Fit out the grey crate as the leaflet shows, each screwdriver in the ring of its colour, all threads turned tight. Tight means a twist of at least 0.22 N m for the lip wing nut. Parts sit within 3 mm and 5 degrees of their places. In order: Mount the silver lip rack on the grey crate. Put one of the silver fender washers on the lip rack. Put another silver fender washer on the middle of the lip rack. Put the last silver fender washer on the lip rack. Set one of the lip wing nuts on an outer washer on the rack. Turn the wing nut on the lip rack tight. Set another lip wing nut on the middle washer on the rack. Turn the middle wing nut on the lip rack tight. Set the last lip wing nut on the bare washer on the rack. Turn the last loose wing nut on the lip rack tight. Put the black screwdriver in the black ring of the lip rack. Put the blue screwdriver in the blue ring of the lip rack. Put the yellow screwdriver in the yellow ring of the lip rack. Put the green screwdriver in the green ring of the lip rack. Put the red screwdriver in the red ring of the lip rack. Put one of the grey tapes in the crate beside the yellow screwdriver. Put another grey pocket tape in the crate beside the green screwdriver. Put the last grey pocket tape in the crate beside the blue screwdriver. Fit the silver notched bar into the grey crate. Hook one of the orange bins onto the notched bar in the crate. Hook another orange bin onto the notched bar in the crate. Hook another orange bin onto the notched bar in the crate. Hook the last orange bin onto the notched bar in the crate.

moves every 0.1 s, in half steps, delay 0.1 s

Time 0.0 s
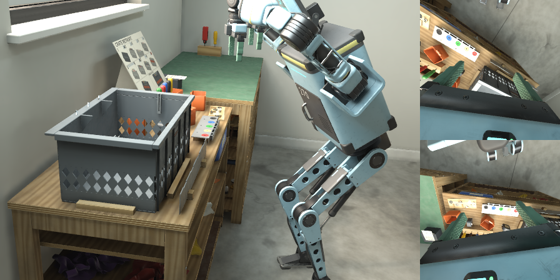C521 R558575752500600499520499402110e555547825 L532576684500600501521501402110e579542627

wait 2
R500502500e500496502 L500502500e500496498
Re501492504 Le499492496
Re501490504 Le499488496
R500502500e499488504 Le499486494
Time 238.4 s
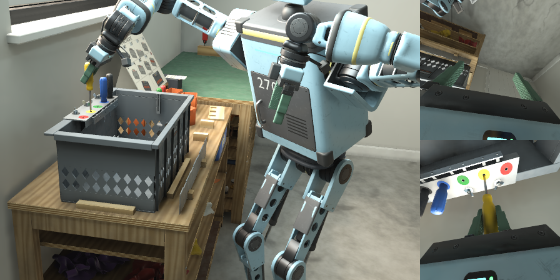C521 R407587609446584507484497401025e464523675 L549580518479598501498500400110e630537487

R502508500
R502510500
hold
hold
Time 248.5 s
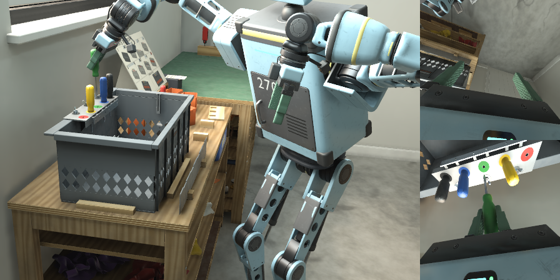C521 R409581625446584507484497401025e471515687 L549580519479598501498500400110e630537487

R500508500
hold
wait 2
R502504500500500502500
R504508499
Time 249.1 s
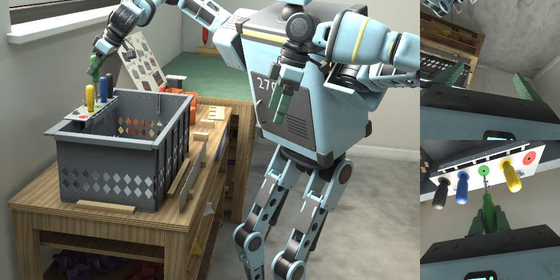C521 R409583624446584507483497401025e470515687 L549580518479598501498500400110e630537487

R504508499
R504508498500500502500
R502510498
R502510500
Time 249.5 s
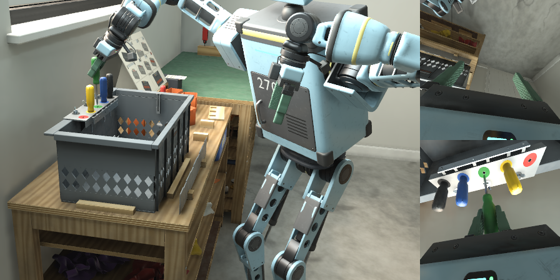C521 R410585624445583507484497401025e470515686 L549580518479598501498500400110e630537487

R500510500
R500510500
R500510500
R500510500
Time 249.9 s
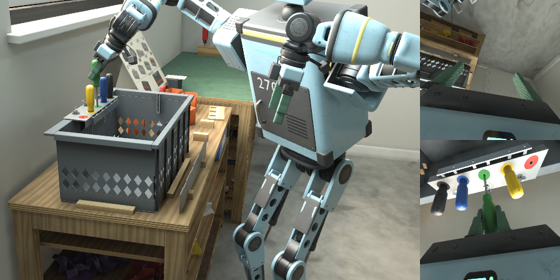C521 R410588624445583507483497401025e470516686 L549580518479598501498500400110e630537487

hold
hold
hold
R500522500
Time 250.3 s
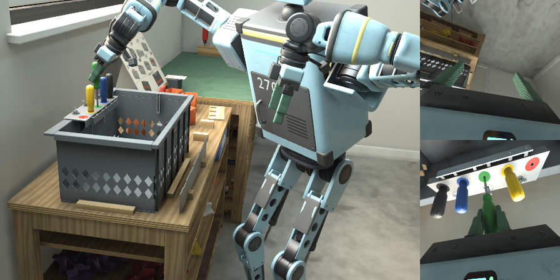C521 R410589624445583507483497401025e469516686 L549580518479598501498500400110e630537487

R500544498
R500558498
R500558498
R500552500
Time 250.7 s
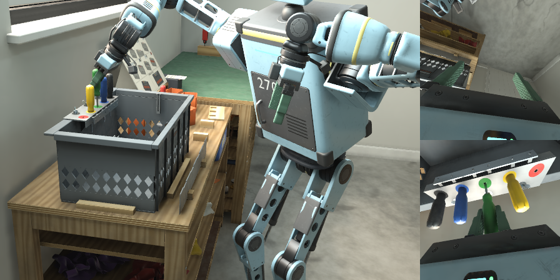C521 R410598624445583507483497401025e467520683 L549580518479598501498500400110e630537487

R500538498500500500515
R500520498
hold
hold
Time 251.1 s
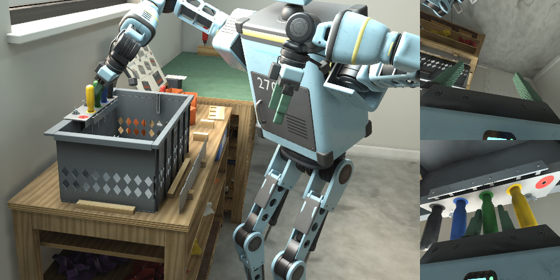C521 R410605624445583507483497401040e465522682 L549580518479598501498500400110e630537487

hold
hold
hold
hold
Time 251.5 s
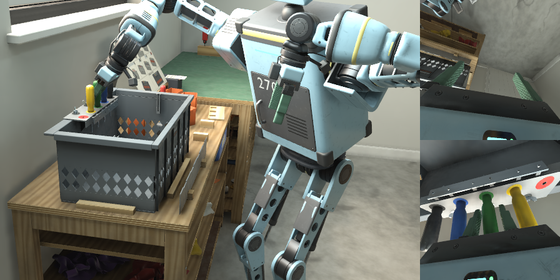C521 R410605624445583507483497401040e465522682 L549580518479598501498500400110e630537487

hold
hold
R514474500
R528446498
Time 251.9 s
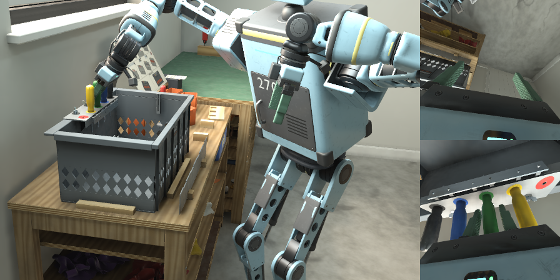C521 R411603624445583507483497401040e466521682 L549580518479598501498500400110e630537487

R528420500
R523410509
R521408538500504498500
R523414572502508498500
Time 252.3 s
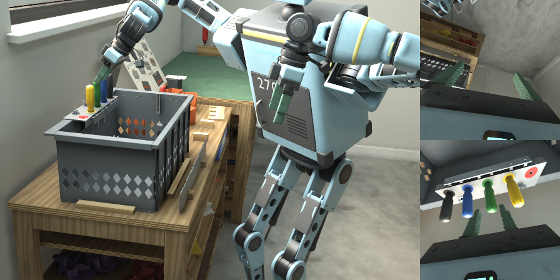C521 R416587625445583507483497401040e470515687 L549580518479598501498500400110e630537487

R530442607502512500500
R534474627500516500500
R535500629500518500500e537566618
R534512623502520500500e532592609
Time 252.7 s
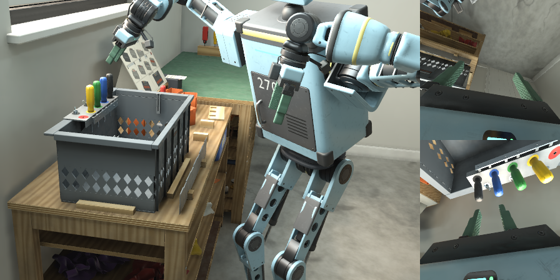C521 R423577648446583511475497403040e479517708 L549580518479598501498500400110e630537487

R526516595502516500500e525590582
R518514562502510500500e517572550
R512512543502508500500e508564531
R509514537502508500500e497592523
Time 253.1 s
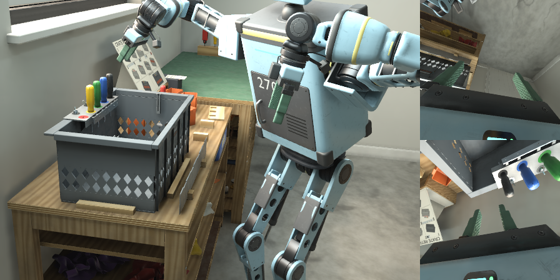C521 R428580666448584517465497406040e486539728 L549580518479598501498501400110e630537487

R508510533e485630510
R510512533502506500500e483654494
R511514537502506500500e497622490
R514520543502508498500e517574506
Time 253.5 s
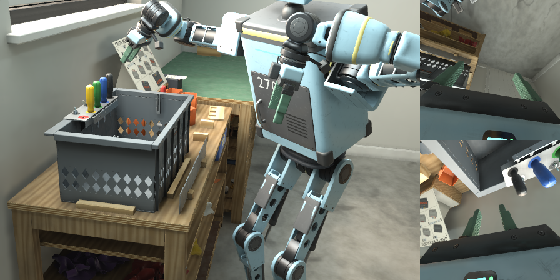C521 R430582672449584519462498407040e483561729 L549580519479598501498500400110e630537487

R514514547500508500500e531540518
R514520549502508500500e535530524
R514520549502508500500e537526523
R514520549500508500500e539526521
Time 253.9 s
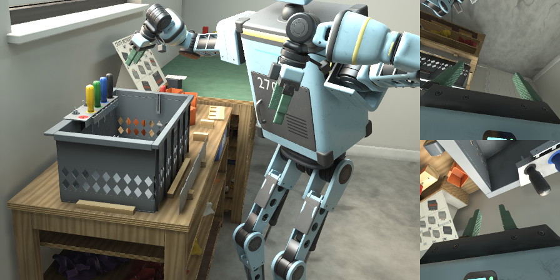C521 R434587684450584523456499410040e491575733 L549580518479598501498500400110e630537487

R518526564500510500500e553540523
R528540595500514500500e582554530
R535548618500518500500e610548538
R536554626502520498500e620520543
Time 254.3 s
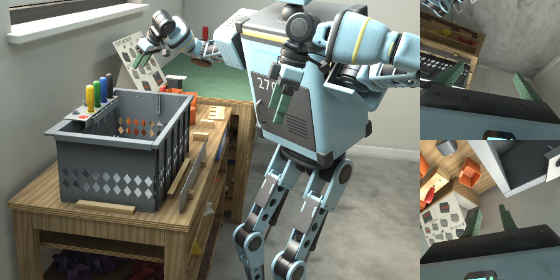C521 R439595703453584527448498415040e508586740 L549580518479598501498500400110e630537487

R536552624502520498500e624494543
R536550624502520500500e619496529
R536548624502520500500e606512513
R538550626500520500500e595518500
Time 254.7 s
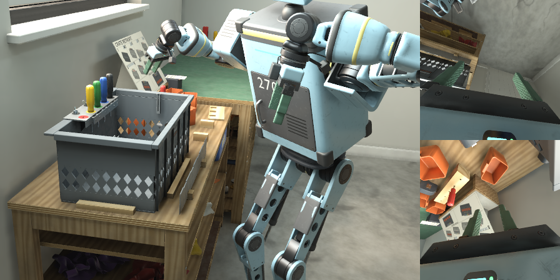C521 R447606731458584535435500424040e533586746 L549580518479598501498500400110e630537487

R536554622500518500500
R535560618500516498500
R530568605502512498500
R521578582502508500500
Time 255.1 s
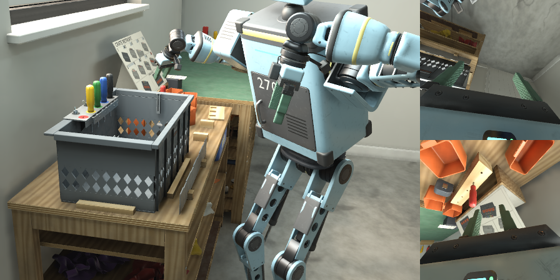C521 R455618756464584540427500432040e549591744 L549580518479598501498500400110e630537487

R511576557
R500560530
R496538513
hold
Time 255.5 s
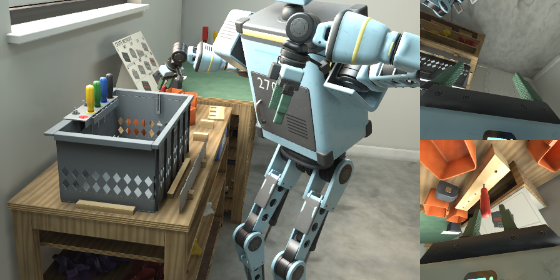C521 R456631765464584541426501433040e552594741 L549580518479598501498500400110e630537487

R498502500
hold
hold
hold
R498516514498502502500
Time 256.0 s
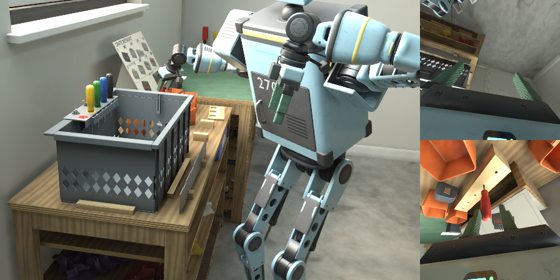C521 R456632765464584541426500433040e552595741 L549580518479598501498500400110e630537487

R496532529
R492542531
R487542528498500500500
R487538522
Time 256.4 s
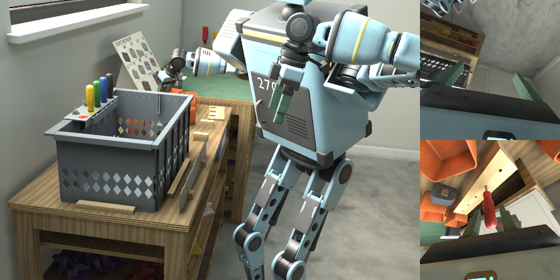C521 R454640771464584540425499434040e550597740 L549580519479598501498500400110e630537487

R488530514e488500502
R493516507e494500501
Re498500500
R500500500
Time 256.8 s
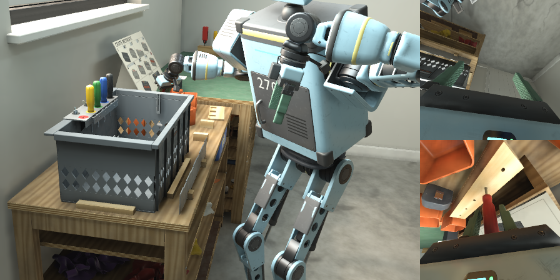C521 R453644773464584540425498434040e549597740 L549580518479598501498500400110e630537487

R500498500500500502472
hold
R500500500
hold
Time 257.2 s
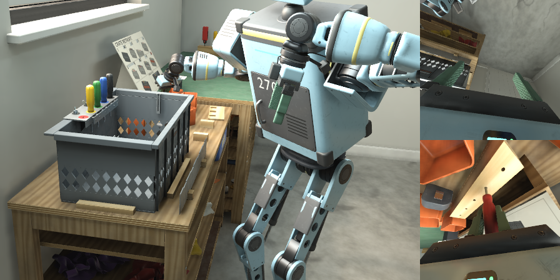C521 R453644773463584540425498434025e549598740 L549580518479598501498500400110e630537487

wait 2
R500470500
R500440500
R498422496
R496416486
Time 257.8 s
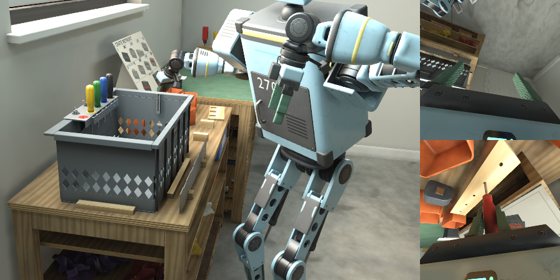C521 R453636773463584540425498434025e549594742 L549580518479598501498500400110e630537487

R488414457500498500500
R481418428500496498500e472474514
R474422405500494498500e462472515
R470430393500492500500
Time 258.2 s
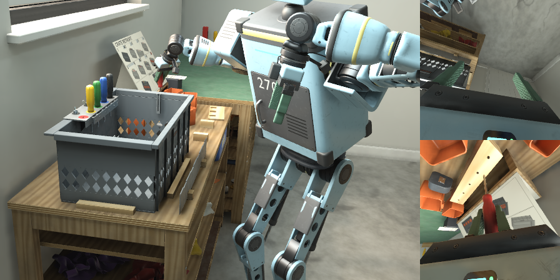C521 R450617762462584539426498432025e543589745 L549580518479598501498500400110e630537487

R469432385500488500500
R469432385500486500500
R469434383500486500500
R469436383500486500500e413464499
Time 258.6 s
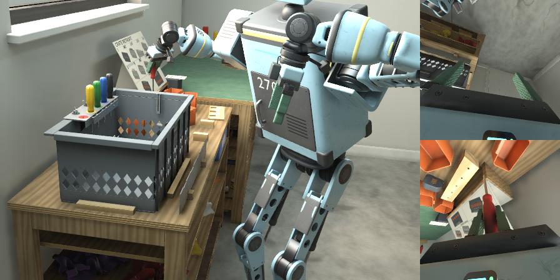C521 R443603737459584536433498426025e528584746 L549580518479598501498500400110e630537487

R469436383498486500500e404452492
R469434385498486500500
R469434385500486500500
R469434385500486500500
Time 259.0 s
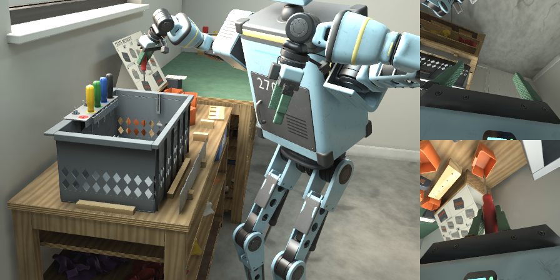C521 R436588712455584531441498419025e507574743 L549580518479598501498500400110e630537487

R469436387500486500500
R469434385500484500500
R469434385498484500500
R469434385498486500500
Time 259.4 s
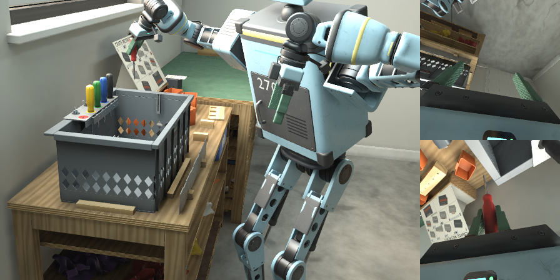C521 R429574687452584526450498413025e487558732 L549580518479598501498500400110e630537487

R469438383500486500500
R469444381500486500500
R468454375498484500500e445432414
R468464373498484502500
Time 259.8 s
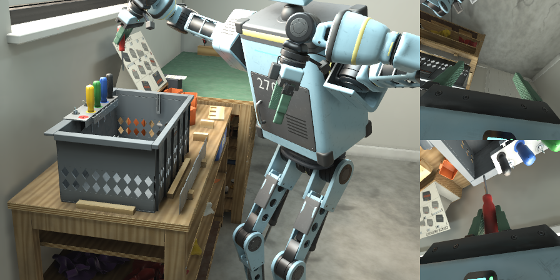C521 R422561662450584520459498409025e473541715 L549580518479598501498500400110e630537487

R465480369500482502500e461438404
R465490367500482500500
R465492367498482500500
R467496367498484500500
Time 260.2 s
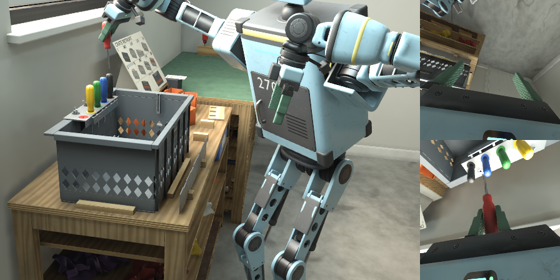C521 R415557633448585514471498404025e465529693 L549580518479598501498500400110e630537487

R465504367500484502500
R465514371500486502500e486492389
R469542387498488502500e486514405
R476572406498492502500e486530421
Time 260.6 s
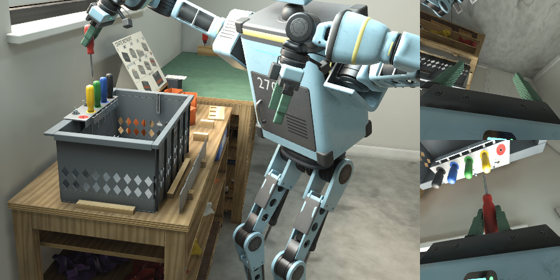C521 R408558609447585509480498402025e462526674 L549580518479598501498500400110e630537487

R482594442e488538453
R491600475500498500500e488540483
R496580497e488538502
R498556502e493526505
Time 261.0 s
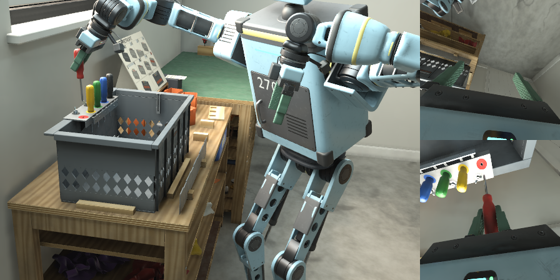C521 R405578594447584507484498401025e459535663 L549580518479598501498500400110e630537487

R500526500
hold
hold
R500498502
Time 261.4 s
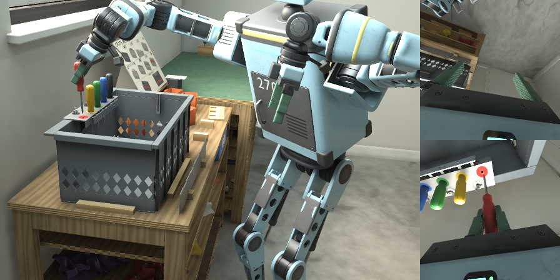C521 R405583594447584506484497401025e459537663 L549580518479598501498500400110e630537487

R500498502
R502502504498500502500
R502506504
R502508504500500502500
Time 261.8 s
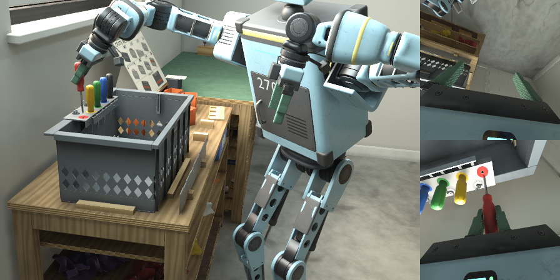C521 R405584595446584506484497401025e459537664 L549580518479598501498500400110e630537487

R502510504500500502500
R500510502
R500510500
R500510500
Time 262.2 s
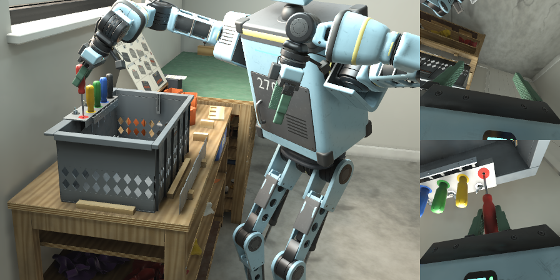C521 R405586595445583506484496401025e458538665 L549580518479598501498500400110e630537487

R502510500
R500510500
R500510500
R500506500
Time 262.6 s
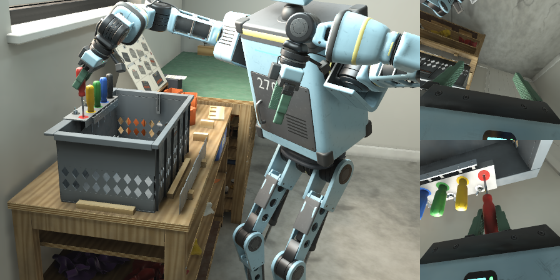C521 R405588595445583506484496401025e458539665 L549580518479598501498500400110e630537487

hold
R500500500
hold
R500504500
R500522500
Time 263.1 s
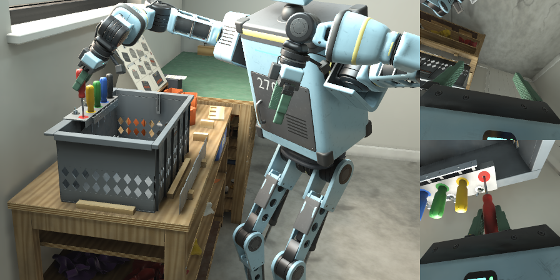C521 R405589595445583506484496401025e458539665 L549580518479598501498500400110e630537487

R502542500
R502556498
R500558498
R500552498
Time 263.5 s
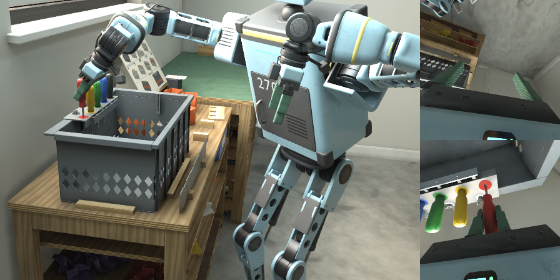C521 R405600595445583506484497401025e457543664 L549580518479598501498500400110e630537487

R500536498500498502515
R500520500
R500508500500500500500e498510502
hold
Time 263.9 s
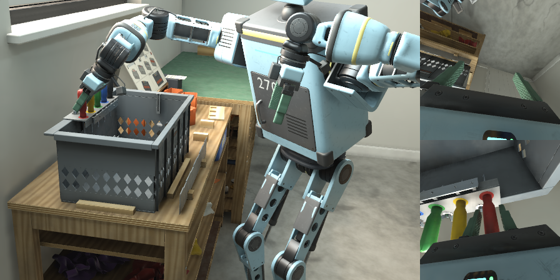C521 R405605595445583506484497401040e457545664 L549580518479598501498500400110e630537487

hold
hold
hold
hold
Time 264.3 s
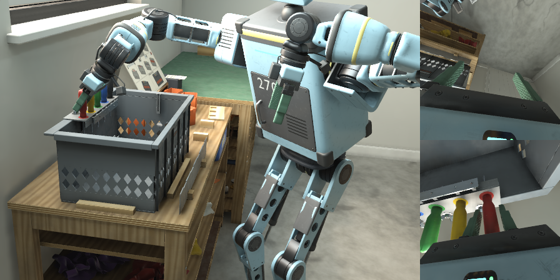C521 R405605595445583506484497401040e457546664 L549580518479598501498500400110e630537487

hold
hold
hold
hold
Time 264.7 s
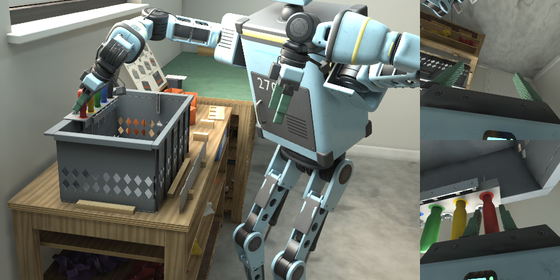C521 R405605595445583506484497401040e457546664 L549580518479598501498500400110e630537487

R514474498
R528446498
R530420500
R525412509500498498540
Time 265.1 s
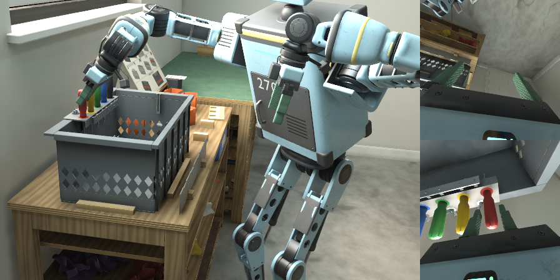C521 R410595595445583506484496401040e458541665 L549580518479598501498500400110e630537487

R526406533499488496540e509466551
R532414562501474492538
R544442589502450484500
R556472606505428475500
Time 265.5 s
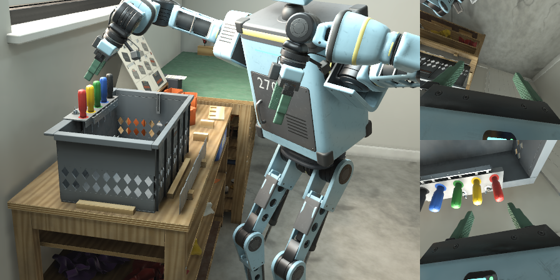C521 R417577606450586495505497400085e461535684 L549580518479598501498501400110e630537487

R559496611509418473500
R559506611511414472500e545546629
R561512613515412474500e546552607
R561516617519410477500e548548589
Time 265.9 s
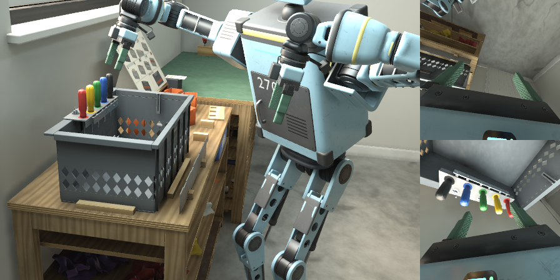C521 R430577630475594478562498422085e470544712 L549580518479598501498500400110e630537487

R562522623524408481500
R561528627526406485500
R558538626529408488500
R554546626529410492500
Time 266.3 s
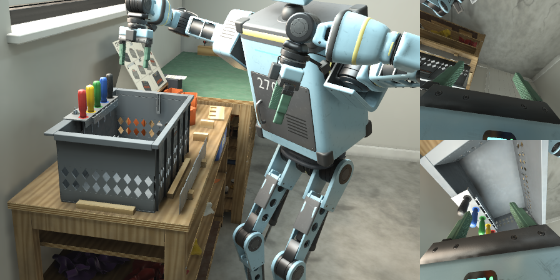C521 R443583656497599487598500478085e481553727 L549580519479598501498500400110e630537487

R551552627530410498500
R548552625529410502500e572554557
R546550621527412507500e588556557
R546550619524414511500e613552560
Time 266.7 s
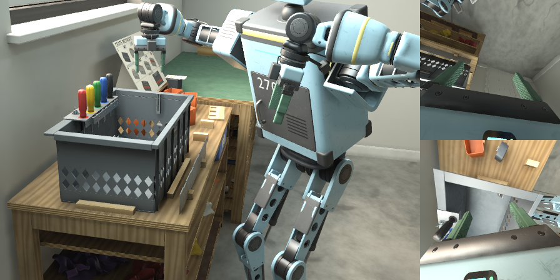C521 R454594683496600506590501543085e497565739 L549580518479598501498500400110e630537487

R543558611520418514500e632548554
R537566602518424514500e649542547
R532580591514436514500e655550527
R530596579509452511500e648552509 Le498506498
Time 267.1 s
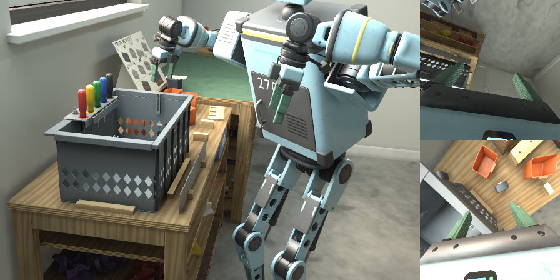C521 R462609705480597513555501584085e528575748 L549580518479598501498500400110e630537487

R524610563505468507500e625542496 Le500504498
R518620546503480506500e595538488
R512624529e558540484
R506618515500496500500 Le502494502
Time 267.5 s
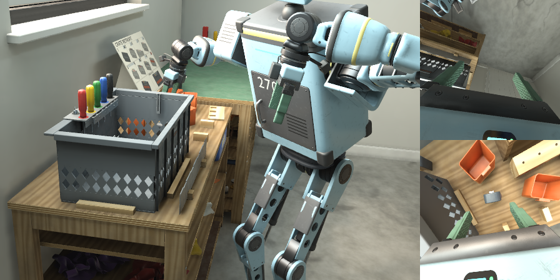C521 R466631715473596512540500591085e546582747 L549580518479598501498500400110e630538487

R501594506
R496568502
R496540502
R496514501
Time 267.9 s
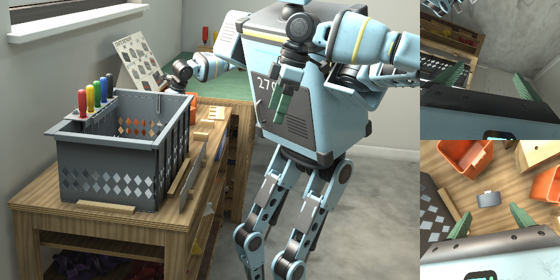C521 R466650717473596511540500592085e549588745 L549580518479598501498500400110e630537487

hold
R500500500
hold
R496510502500502500500
R488528504500504502500
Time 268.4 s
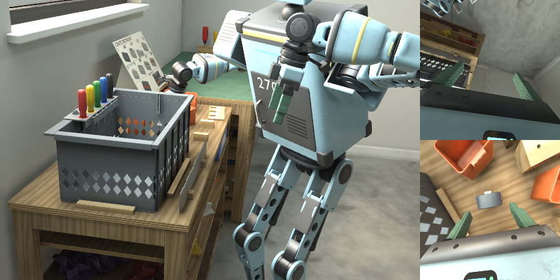C521 R466650717473596511540500592085e548588745 L549580518479598501498500400110e630537487

R483542506500506502500
R483548506
R485544506500502500500e487522492
R489538505
